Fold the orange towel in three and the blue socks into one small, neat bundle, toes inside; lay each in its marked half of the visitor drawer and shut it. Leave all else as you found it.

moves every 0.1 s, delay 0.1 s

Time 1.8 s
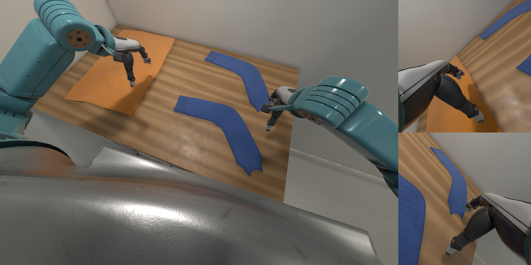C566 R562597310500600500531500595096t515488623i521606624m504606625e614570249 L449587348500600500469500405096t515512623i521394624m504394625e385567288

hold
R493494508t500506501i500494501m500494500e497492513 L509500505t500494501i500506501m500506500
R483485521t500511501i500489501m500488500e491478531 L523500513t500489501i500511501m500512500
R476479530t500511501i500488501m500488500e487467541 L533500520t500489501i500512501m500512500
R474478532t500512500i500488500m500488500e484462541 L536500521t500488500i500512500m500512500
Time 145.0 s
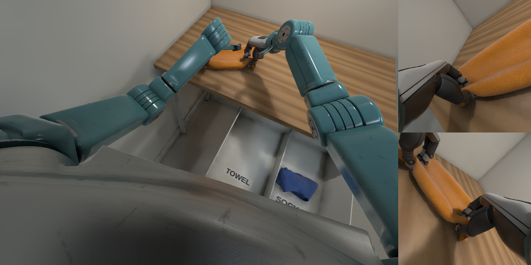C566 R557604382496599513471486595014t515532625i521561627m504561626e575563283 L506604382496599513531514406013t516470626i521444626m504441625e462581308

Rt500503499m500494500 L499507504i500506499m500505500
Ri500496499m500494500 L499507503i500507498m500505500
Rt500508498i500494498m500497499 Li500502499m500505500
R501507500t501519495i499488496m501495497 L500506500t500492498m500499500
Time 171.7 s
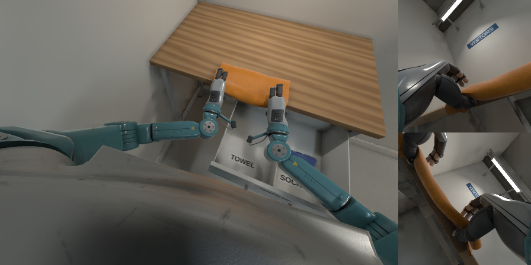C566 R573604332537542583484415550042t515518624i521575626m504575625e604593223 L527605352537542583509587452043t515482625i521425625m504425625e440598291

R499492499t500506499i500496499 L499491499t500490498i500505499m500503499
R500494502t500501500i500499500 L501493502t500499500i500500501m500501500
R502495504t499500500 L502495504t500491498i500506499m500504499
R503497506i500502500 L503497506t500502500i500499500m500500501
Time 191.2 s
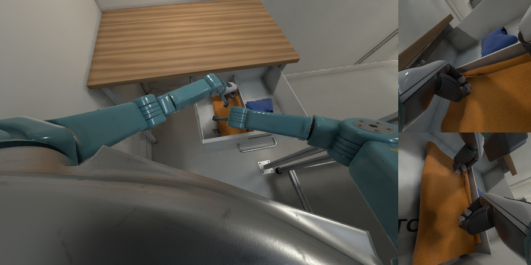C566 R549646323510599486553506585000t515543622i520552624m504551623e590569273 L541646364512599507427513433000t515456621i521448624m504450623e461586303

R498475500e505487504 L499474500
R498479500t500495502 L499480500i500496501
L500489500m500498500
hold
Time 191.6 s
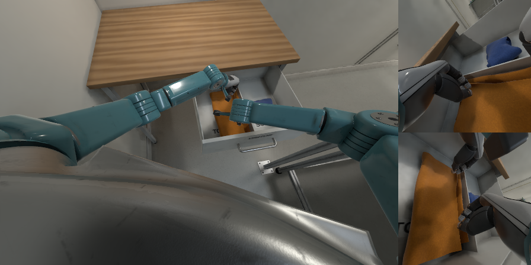C566 R549636323510599487553506585003t515538624i521556625m504556625e592564274 L541636364512599508427514433003t515462624i521444626m504444626e457584306

hold
R500508501501500500500t500496500i500504500m500504500 L501508500500500501500t500503500i500497500m500497500
R500515502t500493500i500507500m500507500 L502516500t500507500i500493500m500493500
R500519502502500500500 L502519500499500501500
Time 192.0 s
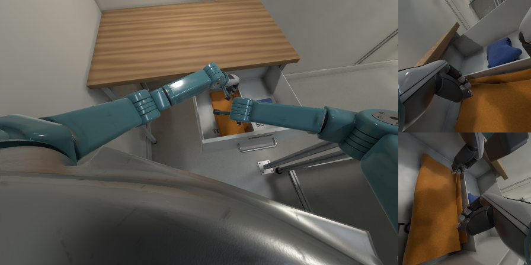C566 R549637323510599487553506585005t515537624i521557625m504557625e592565274 L541637364511599507427513433005t515463624i521444626m504443625e457584306

R500519502502500501500 L502518500499500502500
R500516501 L502516501
R500514501 L502514500
R500512500501500500500 L501512500
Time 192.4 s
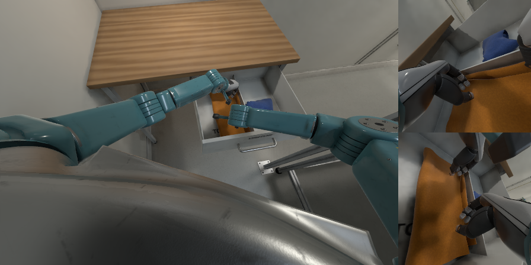C566 R549644324510599489553504585017t515531624i521563625m504563625e590569273 L542644364509599506427511433017t515469624i521437626m504437625e462584305

R500510500 L499510500
R494506499 L493506499
R488503498e490501504 L486503498
R484501497i500501501 L482502497
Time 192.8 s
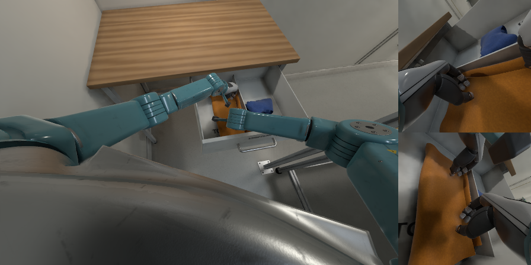C566 R548648324510599490553504585017t515530624i521563625m504563625e588571273 L541648364509599506427511433017t515469624i521437626m504437625e463585304

R483501497m500501501 L481502497t499502500
R483502496t501500501 L481502497
R484500497 L482500497
R490491498 L488491498t499502501
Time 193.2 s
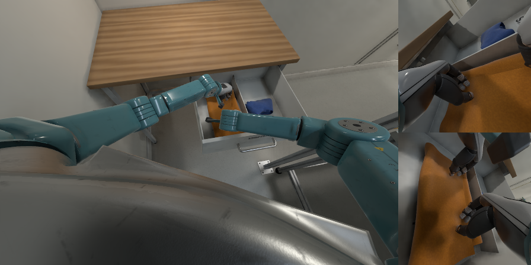C566 R542648323510599490553503585018t515531624i521563626m504564626e584572274 L534648363509599507427511433017t515469624i521437626m504437625e454588303

R496481499t501499500 L495481499
R500474500 L500474500
R500473500e507485506 L501473500t500499500
R500473500 L500474500
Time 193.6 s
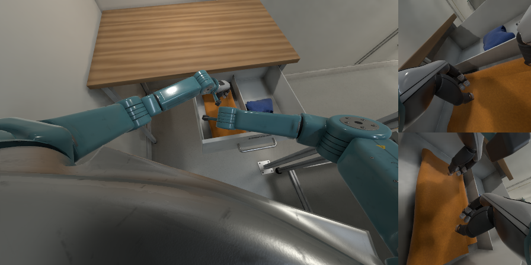C566 R539642322510599490553503585019t516530625i521564626m504564626e584570275 L531642362509599507427511433019t515471625i521437626m504437625e449588304

R500475500 L500475500
R500484500 L500484500
Rt499500500
L500500500
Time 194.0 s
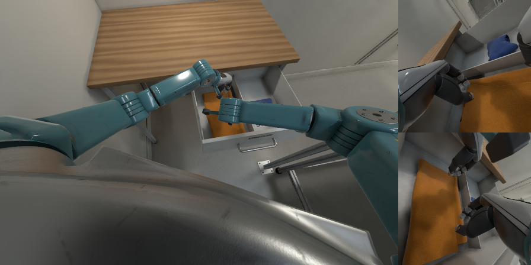C566 R539632322510599490553504585019t516530625i521564626m504564626e586565277 L531632362509599507427511433018t515470625i521437626m504437625e447586306

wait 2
L500500500
Rt500498500i500502500m500502500 L498497500t500502500i500498500m500498500
Rt500493500i500507500m500507500 L491480501500499498500t500507500i500492500m500492500
Rt500490500i500510500m500510500 L484461502500498497500t500511500i500489500m500489500e477492508
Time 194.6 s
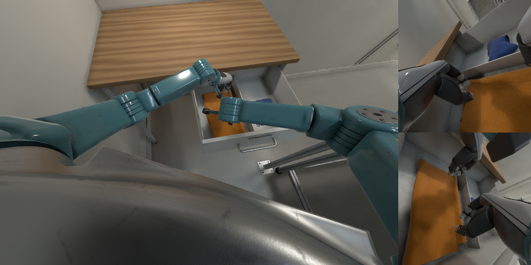C566 R539632322510599490553504585020t515530625i521564626m504564626e586565277 L531631362509599506427511433019t515470625i521437626m504436625e446586306

R500500501 L479452503501498497500e473488510
R501501502500501500500 L476453503501497497500
R502504504501504501500 L471456506503493498500
R502506506502508502500 L466460508505490499500
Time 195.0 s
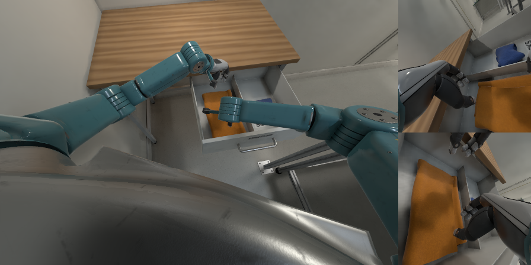C566 R539632322510599490553504585038t515521625i521573626m504573626e586565277 L524616363513599508429515431039t515480625i521426626m504426625e436582309

R503508509503509502500 L462465508507488500500
R504510510504510501500 L460469506507487500500
R505512511504513502500 L460475503506487499500
R504514512505516503500 L461480499506487499500
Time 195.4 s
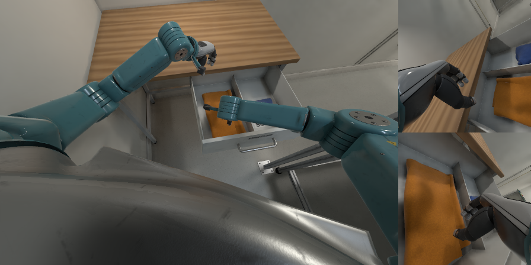C566 R540635326506600493563502577039t515520625i521574626m504574626e584568277 L507598367512597520442523422040t515481625i521426626m504425625e425580309

R504516512505517503500e486509500 L461483497506487499500
R504516512505517503500 L462485496505488499500
R504515509504512502500 L473491496503492499500
R502515505502506501500 L486496498502496499500
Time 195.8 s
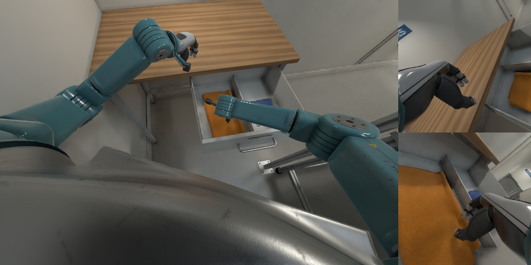C566 R542641331501600497578500562039t515520625i521574626m504574626e579572276 L493591367510595529456530415040t515481625i521426626m504425625e413579304

R501515502 L495498499
R500513500
R500508499
hold
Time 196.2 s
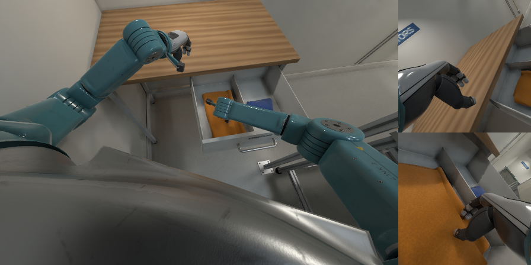C566 R543648333500600500583500555039t515520625i521574626m504574626e575575275 L487588366510594532462533414040t515481625i521426626m504425625e410579303

hold
R499501500t500504500i500495500m500496500
R498501499t500507500i500493500m500494500
R497501498i500493500m500494500
R497501498t500506499i500493499m500493499
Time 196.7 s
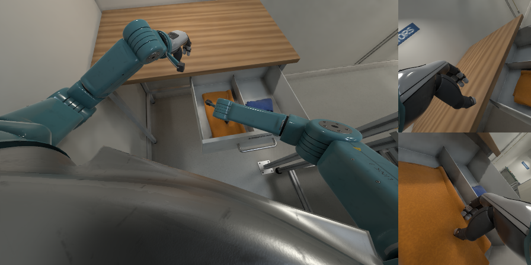C566 R542648333500600500583500556033t515522625i521570626m504571626e575575275 L487589366510594532461533414040t515481625i521426626m504425625e411579303

R497501498t500505499i500493499m500493499
R497501498t500505500i500493500m500494500
R497501498i500495500m500495500
R497501498t500504500i500495500m500495500
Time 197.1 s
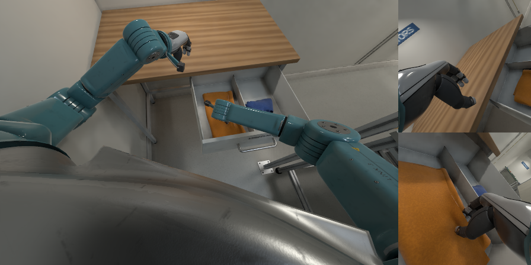C566 R541648332500600500583500556020t515528624i521562625m504563625e574576275 L487589366510594532461533414040t515481625i521426626m504425625e411579303

R497501498t500505500i500493500m500494500
R497501498t500505500m500494500
R497501497t500505500i500493499m500494499
R496501497t500506500i500491499m500493499
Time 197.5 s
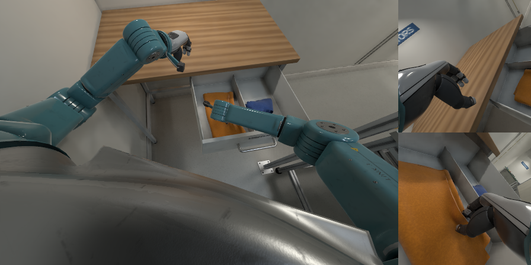C566 R540648331500600500583500555011t515532625i521557626m504558626e574576275 L487589366510594532461533414040t515481625i521426626m504425625e411579303

R496501497t500507499m500493499
R497502498t500503499i500497499m500493499
R498502498m500492499
Rt501510498i499493498m501496498
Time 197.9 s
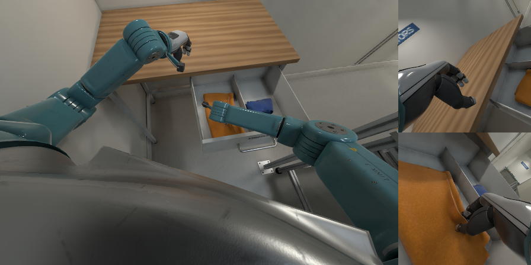C566 R539648330500600500583500555007t515532626i522554627m503553627e574576275 L487589366510594532461533414040t515481625i521426626m504425625e411579303

Rt501516496i499489497m501496497
Rt502520494i498487495m501495496
Ri498487495
hold
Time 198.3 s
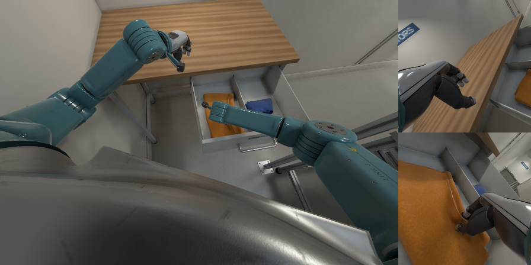C566 R539648330500600500583500556005t515533625i522553626m504552626e573576275 L487589366510594532461533414040t515481625i521426626m504425625e411579303

Rt502519494
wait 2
R502497501500501498500
R504492502500501496500
R506491503501500495500
R507492503501500494500
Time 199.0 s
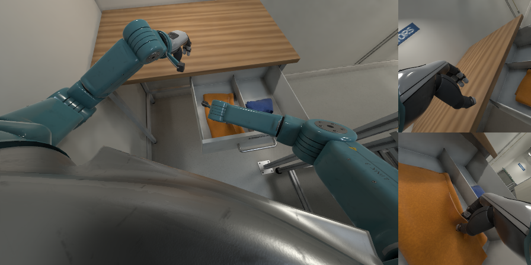C566 R540646330503600500584497555004t515533625i521552626m504552626e573576276 L487589366510594532461533414040t515481625i521426626m504425625e411579303

R510495503501500494500
R511499504501500495500e501495503
R512501503501500495500
R511501503501500495500
